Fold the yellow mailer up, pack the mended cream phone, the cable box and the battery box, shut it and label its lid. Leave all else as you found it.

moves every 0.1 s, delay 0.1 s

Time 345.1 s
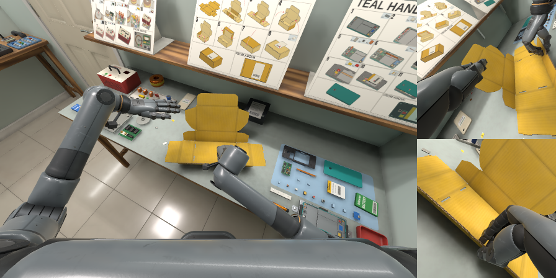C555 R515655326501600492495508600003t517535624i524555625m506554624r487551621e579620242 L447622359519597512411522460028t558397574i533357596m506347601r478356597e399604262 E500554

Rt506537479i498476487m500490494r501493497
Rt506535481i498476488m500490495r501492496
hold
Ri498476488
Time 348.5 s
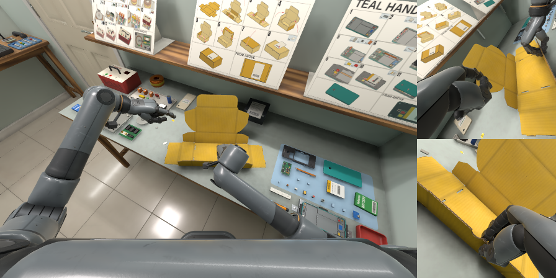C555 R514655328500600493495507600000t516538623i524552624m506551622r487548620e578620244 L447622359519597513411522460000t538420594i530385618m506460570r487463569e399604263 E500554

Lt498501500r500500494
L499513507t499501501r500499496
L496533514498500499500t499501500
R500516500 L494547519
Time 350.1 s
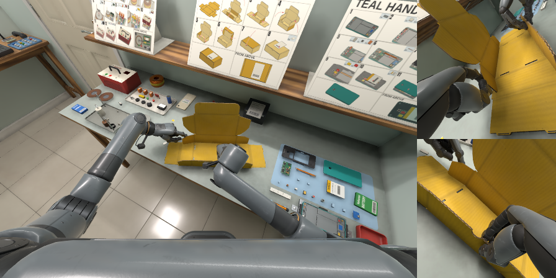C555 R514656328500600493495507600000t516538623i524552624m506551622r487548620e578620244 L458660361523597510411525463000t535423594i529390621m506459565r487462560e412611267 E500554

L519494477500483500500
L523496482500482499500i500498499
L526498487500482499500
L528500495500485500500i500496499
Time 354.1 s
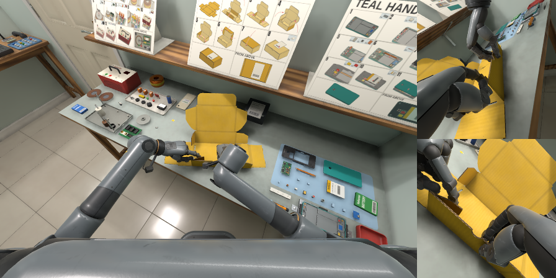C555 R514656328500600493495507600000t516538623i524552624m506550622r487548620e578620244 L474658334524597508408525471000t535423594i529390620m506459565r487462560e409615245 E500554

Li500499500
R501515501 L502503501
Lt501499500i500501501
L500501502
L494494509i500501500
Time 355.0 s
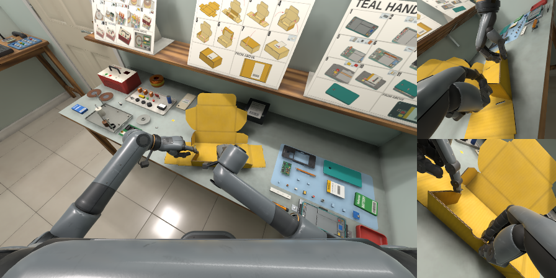C555 R514656328500600493495507600000t516538623i524551623m506550622r487548620e578620244 L470652338525597507408526470000t536422594i529390621m506459565r487462560e407614247 E500554

L470492510491488499500t499500500e496497497
L468496510489486498500
L469497511489485498500
R501516499 L469497511489485498500
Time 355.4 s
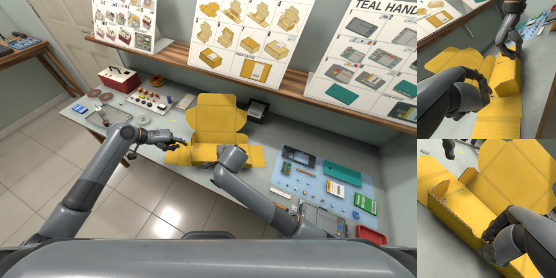C555 R514656328500600493495507600000t516538623i524551623m506550622r487548620e578620244 L458646341526596500415523452000t535422594i529390620m506459565r487462560e404612246 E500554

L471497510490486498500
L482498507494492499500
hold
hold
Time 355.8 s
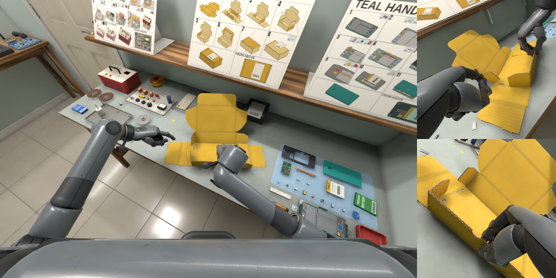C555 R514656328500600493495507600000t516538623i524551623m506550622r487548620e578620244 L447644344530595492427518434000t535422594i529390620m506459565r487462560e402611246 E500554

L500502502
hold
Lt500507508i500500501m500501504r500500501
Lt497528523i500501502m500501521r501503514
L501501503499499500500t490562531i500503502m500473551r500490545
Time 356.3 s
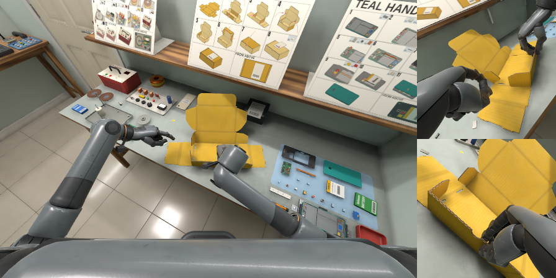C555 R514656328500600493495507600000t516538623i524551623m506550622r487548620e578620244 L447644344530595492427518435000t535425598i530390621m506460567r487463560e402611246 E500554

Lt487573522i500504502m500441554r497453560
L500502503500500500500t485562507m500441536r495436547
Lt490538496m500461510r495440518
Lt494519496m500480500
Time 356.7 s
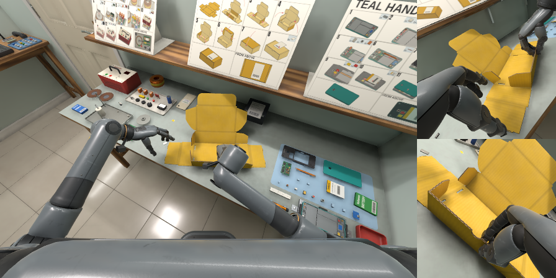C555 R514656328500600493495507600000t516538623i524551623m506550622r487548620e578620244 L447644344530595492427518434084t521501625i529393623m506407625r484415624e402611247 E500554

L500501502r499486497
hold
R501515499498500501500 L499502504499498499500
R501512499498500503500 L497503508498493494500
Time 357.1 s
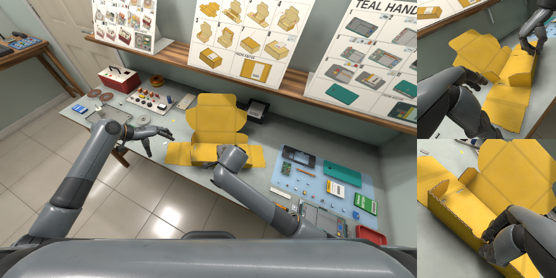C555 R514656328500600493495507600000t516538623i524551623m506550622r487548620e578620244 L447644344530595492427518434096t517513622i529394623m506394625r482393621e402611246 E500554

R502509499498500505500 L496503512497488490500
R502506500499500506500 L495503514497486489500
R502503500499500507500 L495503513497485489500
R501500499499500507500 L495503513497485489500
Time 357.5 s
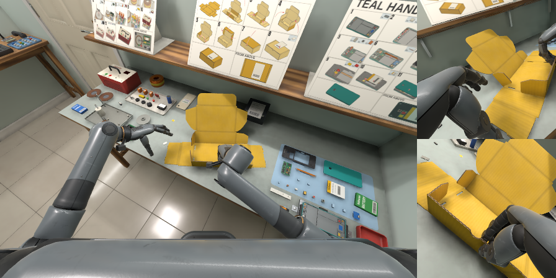C555 R515655328492599492495507600000t516538623i524552624m506550622r487548620e580620241 L445644348545589495443524421096t517513622i529394623m506393625r482393621e405613245 E500554

R501497499500500507500 L496503512497485489500
R501494500500500507500 L496502512497485489500
R501493500500500507500 L496503511497486489500
R501493500500501508500 L495503511498486489500
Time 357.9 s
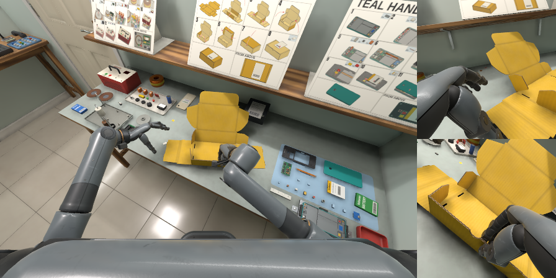C555 R515653327483598492494507600000t517538623i524552624m506551622r487548620e582620238 L444645353560580503467527410096t517513622i529394623m506393625r482393621e409616242 E500554

R500494500500501508500 L496503511498485489500
R501494500500500507500 L496503511497485489500
R501493500500500507500 L498504510498487489500
R501493500500500507500 L504510509500490488500
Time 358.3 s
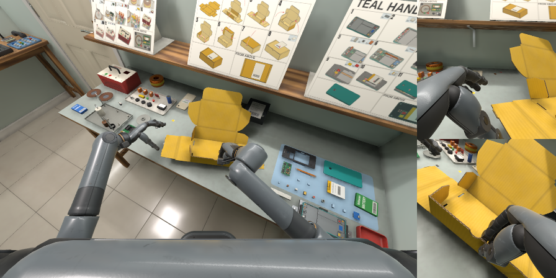C555 R515650327473596493494506600000t517538623i524552624m506551622r487548620e583619235 L442646359571569514492527404096t517513622i529394623m506393625r482393621e415618241 E500554

R501494500500500507500 L508513506501492489500
L506508503
L502502501501499499500
hold
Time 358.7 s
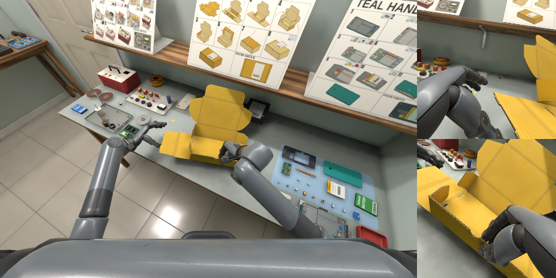C555 R515648327467594493493505600000t517538623i524552624m506551622r487548620e584619233 L444649361577560521505528404096t517513622i529394623m506393625r482393621e421621240 E500554

hold
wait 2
L500499499
L500499498
R499501500 L500499498
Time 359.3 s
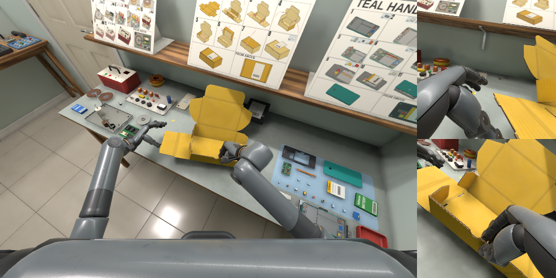C555 R515648327467594493493505600000t517538623i524552624m506551622r487548620e584619233 L444649361577560522505528404096t517513622i529394623m506393625r482393621e421621240 E500554

hold
hold
L515502500500497499500
L531502500500495499500
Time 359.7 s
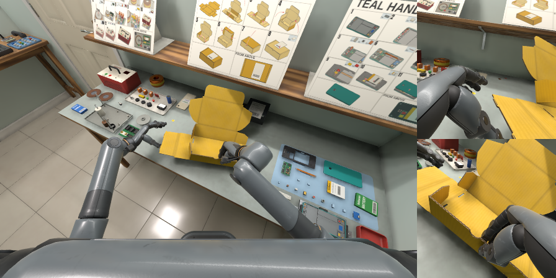C555 R515648327467594493493505600000t517538623i524552624m506551622r487548620e584619233 L445649361577560522505528404096t517513622i529394623m506393625r482393621e421621240 E500554

R501500499 L537501500500494499500
Rt505536480i498477488 L534500500501494499500e515504490
L521500500501496499500e505502493
Le501501497
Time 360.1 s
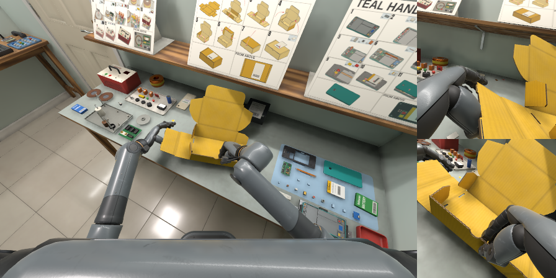C555 R515648327467594493494505600000t517538623i524553624m506551622r487548620e584619233 L458649361576558528513528405096t517513622i529394623m506393625r482393621e428623236 E500554

L501501500
hold
Lt500499500
R499502500500500497500 L504500500500499500500i500501500
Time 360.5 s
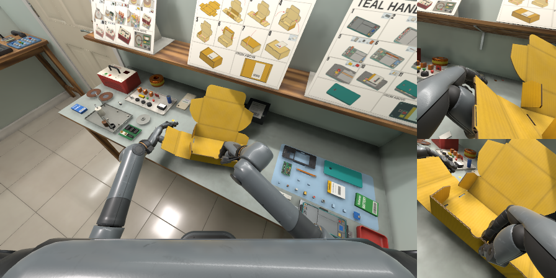C555 R515648327467594493494505600000t517538623i524553624m506551622r487548620e584619233 L460649361576558529515529405096t517513622i529393623m506393625r482393621e429623235 E500554

R498504501501500490500 L507500500500499498500e500500499
R497506501501499486500 L510501500500499497500e497499499
R497508501500499485500 L510501500500498497500e498499498
R497511500500500485500 L511500500500498497500e500500499
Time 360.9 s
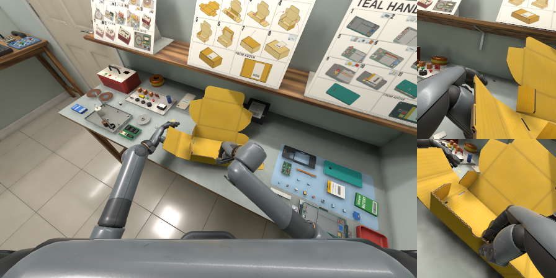C555 R515650327479598494494505600000t517538623i524553624m506551622r487548620e582619237 L463649361578556530516528405096t517512622i529394623m506393625r482393621e428623235 E500554

R498515500500500486500 L510500500500498497500t501501500e500500499
R499514500500499490500 L507500500
R500508500500499495500 Lt503500500
Li500499500
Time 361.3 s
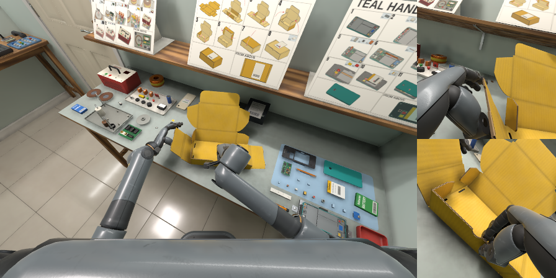C555 R514655328498600494495506600000t517538623i524553624m506551623r487548620e579620242 L467650361579553532520528406096t515514621i529394623m506393625r482393621e428623234 E500554

L501500500500500500500t504498500
R501503499499500500500
Lt504498501
R501504499 L500499501t503498501
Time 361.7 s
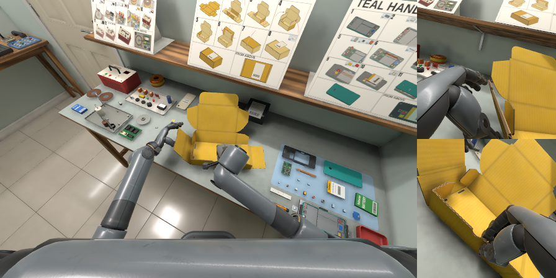C555 R514655328499600494495506600000t517538623i524553624m506551623r487548620e579620243 L467650361579553532520528406096t516512621i529393623m506393625r482393621e428623234 E500554

R501507499 Lt503496501
R501509499 Lt503495501
R501511499 Lt503497500
R501513499 Lt502498501
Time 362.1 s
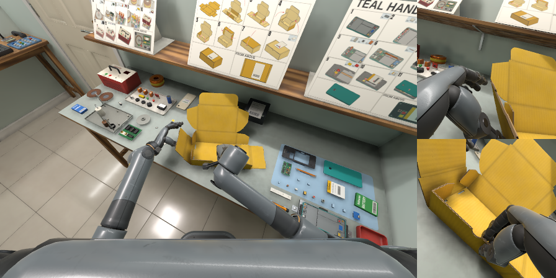C555 R514655328499600494495506600000t516538623i524552624m506551622r487548620e579620243 L467650361579553532519528406096t518510622i529393623m506393625r482393621e428623235 E500554

R501514499t506536480i498479489r500497498
R501515499
hold
Lt502500500
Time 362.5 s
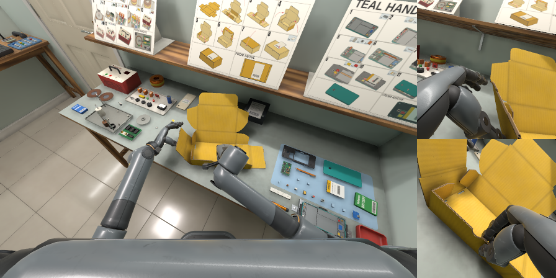C555 R514656329499600495495505600000t516538623i524552624m506550622r487548619e578620243 L467649362579553532519528406096t518508623i529393623m506393625r482393621e428623235 E500554

hold
hold
hold
hold
Lt501500500
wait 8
Lt500500499
hold
hold
Lt501500500
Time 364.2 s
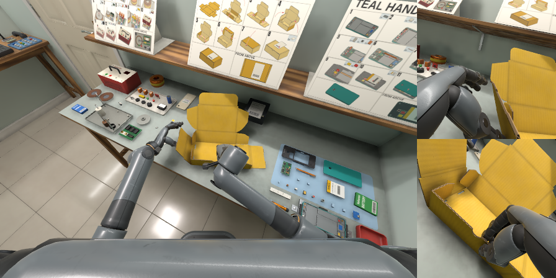C555 R514656329499600495495505600000t516538623i524552624m506550622r487548619e578620243 L467649362579553532520528406096t517508622i529393623m506393625r482393621e428623235 E500554

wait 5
R502515500
hold
Lt502500500
hold
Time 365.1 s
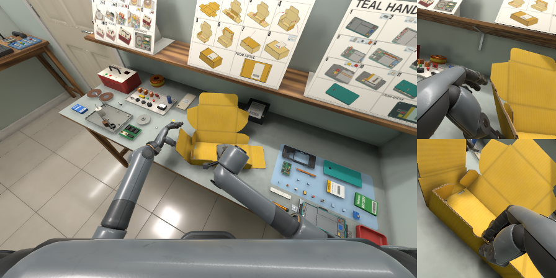C555 R514656329499600495495505600000t517538623i524552624m506550622r487548619e579620244 L467649362579553532520528406096t517508622i529393623m506393625r482393621e428623235 E500554

R501516499
hold
L503502512497502499500
L507502531492506498500
L510500537490509499500
L511498524490511500500
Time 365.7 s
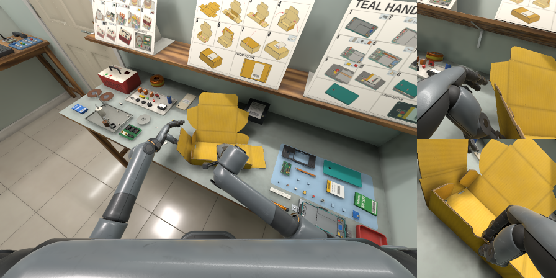C555 R514656329499600495495505600000t516538623i524552624m506550622r487548619e578621244 L469649367581553526516523404096t517509622i529393623m506393625r482393621e427623244 E500554

L512496509490512501500
L512494502491512502500
L512490492494512501500
L510485479498510498500
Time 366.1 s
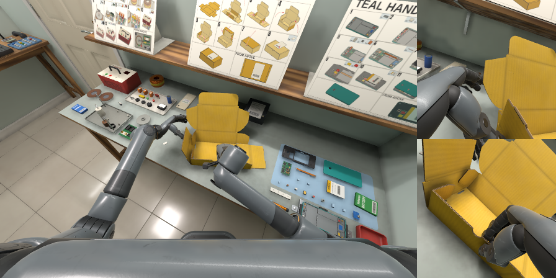C555 R514656329499600495495505600000t516538623i524552624m506550622r487548619e579620244 L474647372583556503498509400096t517508622i529393623m506393625r482393621e424619258 E500554

L508487473497507498500
L506496477492504500500
L504505480487503502500i500501501
L502509480485501502500
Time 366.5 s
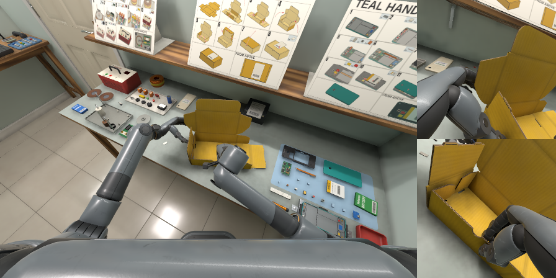C555 R514656329499600495495505600000t516538623i524552624m506550622r487548619e579620244 L477642361583555490487502401096t518508622i529393623m506393625r482393621e420619254 E500554

L502508485488499501500
L501504493
L501502499498500500500
L500502502
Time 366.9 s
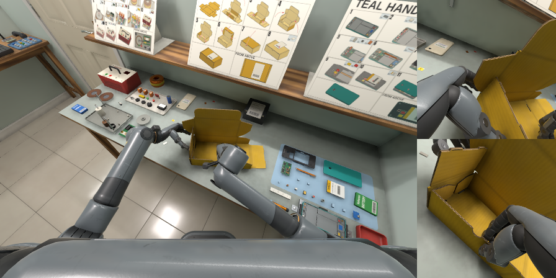C555 R514656329499600495495505600000t517538623i524552624m506550622r487548619e578620244 L478644353582554481486487402096t518508622i529396624m506393625r482393621e418619250 E500554

Li500498499
hold
Li500497499
Lt500500501
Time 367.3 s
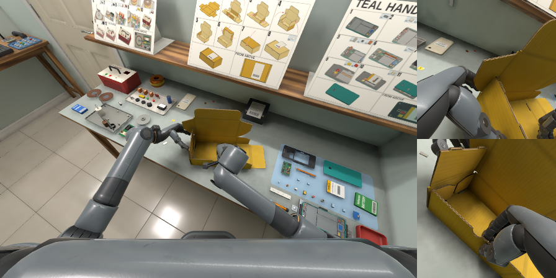C555 R514656329499600495495505600000t517538623i524552624m506550622r487548619e578620244 L478644353582554481486486402096t519508622i529396624m506393625r482393621e418619250 E500554

hold
Lt499500500i500498499
hold
hold
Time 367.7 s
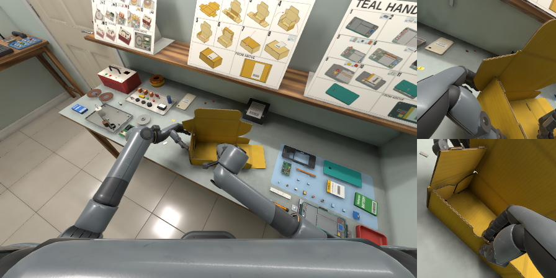C555 R514656329499600495495505600000t517538623i524552624m506550622r487548619e578620244 L478644353582554481486486402096t518509622i529393623m506393625r482393621e418619250 E500554

Lt499499500
hold
hold
hold
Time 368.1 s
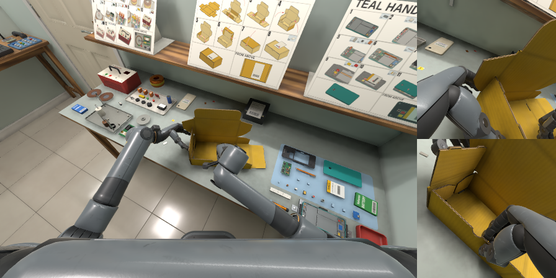C555 R514656329499600495495505600000t517538623i524552624m506550622r487548619e578620244 L478644353582554481486486402096t517508622i529395624m506393625r482393621e418619250 E500554

hold
hold
Lt501500500i500497499
hold
Li500497499
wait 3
Li500501500
hold
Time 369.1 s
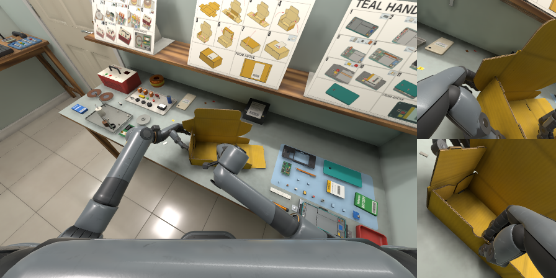C555 R514656329499600495495505600000t516538623i524552624m506550622r487548619e578620244 L478644353582554481486486402096t517508622i529392623m506393625r482393621e418619250 E500554

Lt501500500i500501500
hold
Li500501501
hold
hold
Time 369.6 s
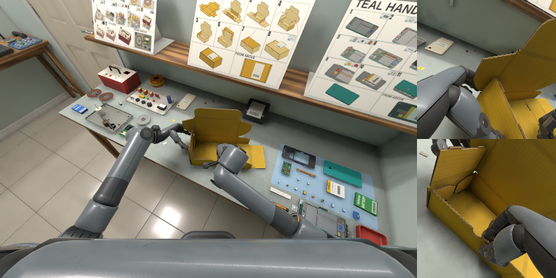C555 R514656329499600495495505600000t516538623i524552624m506550622r487548619e578620244 L478644353582554481486486402096t517508622i529393623m506393625r482393621e418619250 E500554

Li500502501
hold
hold
Lt501500500
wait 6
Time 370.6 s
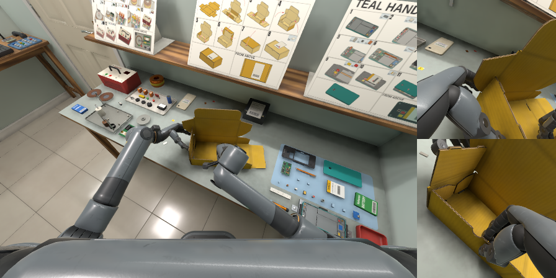C555 R514656329499600495495505600000t517538623i524552624m506550622r487548619e578620244 L478644353582554481486486402096t518509622i529394624m506393625r482393621e418619251 E500554

Le489495502
Le473487505
Le466481508
L500502501e466478510
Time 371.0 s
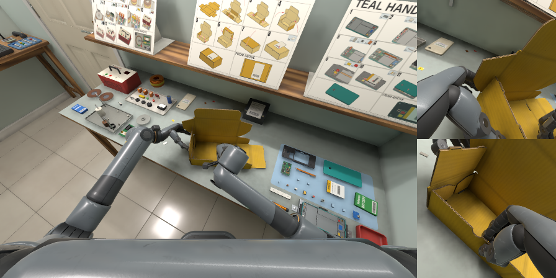C555 R514656329499600495495505600000t516538623i524552624m506550622r487548619e578620244 L478644353582554481486486402096t518509622i529394624m506393625r482393621e412616252 E500554

Li500500499e468476512
Le472474514
L500503502e475473515
Le478472516
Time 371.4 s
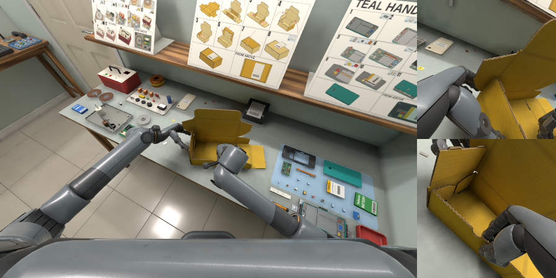C555 R514656329499600495495505600000t516538623i524552624m506550622r487548619e578621244 L478644353582554481486486402096t518509622i529397624m506393625r482393621e399605257 E500554

Li500496499e480471517
L499502501i500495498e483471517
Le487472517
Le490472518
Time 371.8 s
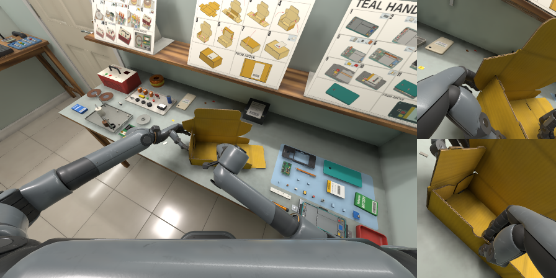C555 R514656329499600495495505600000t517538623i524552624m506550622r487548619e578620244 L478644353582554481486486402096t518509622i529393623m506393625r482393621e390593265 E500554

L500502503499498501500e493475516
L502502504499494502500e496485509
L508500503499491501500t500499500e501507494
L512499501499489500500i500501500e509533476
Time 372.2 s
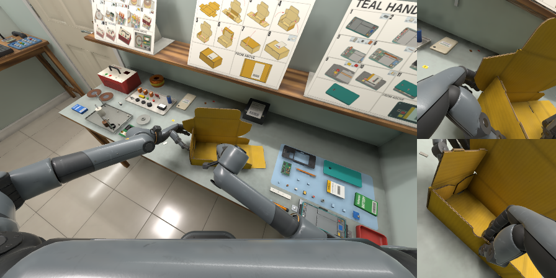C555 R514656329499600495495505600000t516538623i524552624m506550622r487548619e578620243 L478645354582555485492485401096t518509622i529392622m506393625r482393621e387582271 E500554

L512500500500485500500e519554460
L511502500503483501500i500502501e530561452
L510504500507483502500i500503501e540558451
L510506501511484503500i499505502e548551453
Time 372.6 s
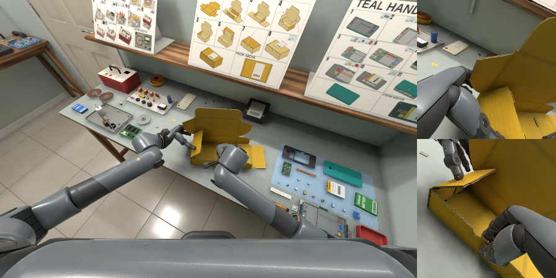C555 R514655329499600495495505600000t516538623i524552624m506550622r487548619e579620244 L483644354583556503513487402096t517509621i529392623m506393625r482393621e394600258 E500554

L509509502513486504500i499506502e554543456
L508510502513488506500i499505502
L505510502513489507500i499505501
L502510502511488508500
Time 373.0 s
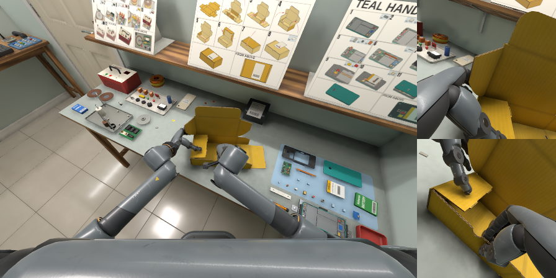C555 R514656329499600495495505600000t516538623i524552624m506550622r487548619e579620244 L485647354577557529531506405096t519509622i529398625m506393625r482393621e413618240 E500554

L498510502505486508500
L496509502500485507500i500502501e550508479
L494508501497484506500t498499501e541503485
L492508501494483504500i500502501e534501490
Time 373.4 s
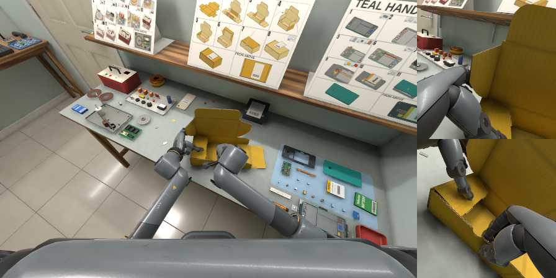C555 R514656329499600495495505600000t517538623i524552624m506550622r487548619e578620244 L484649355564562546547516413094t519509622i528401625m506393625r482393621e435624229 E500554

L492508500492483503500i500501500e526500495
L492509499491484502500t498499500e518500499
L493509499491484500500i500499499e511500503
L495508500492487500500t498499500i500498499e506500505
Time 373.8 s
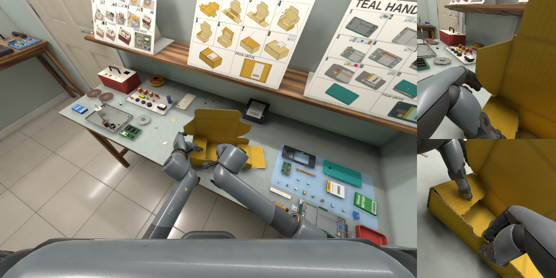C555 R514656329499600495495505600000t517538623i524552624m506550622r487548619e578620244 L481652354550569552566507425094t518509622i528403626m506393625r482393621e445624226 E500554

L496506501495493501500i501493499e503500504
L498504502t498498500i501492498
hold
Lt497498500
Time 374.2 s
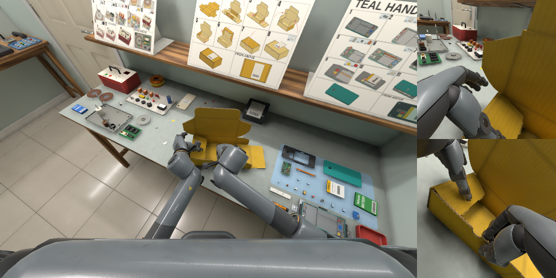C555 R514656329499600495495505600000t517538623i524552624m506550622r487548619e578620244 L480653353546572552573503432096t518510622i529396624m506393625r482393621e447624228 E500554

L499503502500500500500
hold
hold
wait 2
Lt497498500
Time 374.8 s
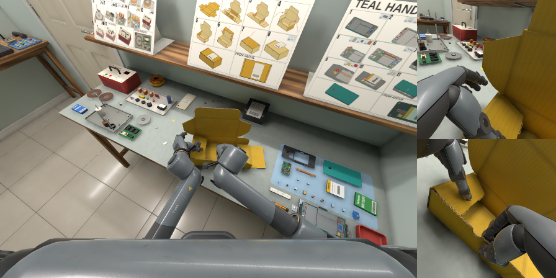C555 R514656329499600495495505600000t517538623i524552624m506550622r487548619e578620244 L480653353546572552573503432096t518510622i529394623m506393625r482393621e447624227 E500554

hold
hold
Lt496498500
hold
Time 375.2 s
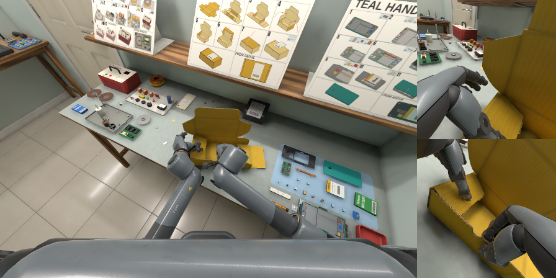C555 R514656329499600495495505600000t517538623i524552624m506550622r487548619e578620244 L480654353546572552573503432096t518510622i529394623m506393625r482393621e447624227 E500554

hold
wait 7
Lt497498500
hold
hold
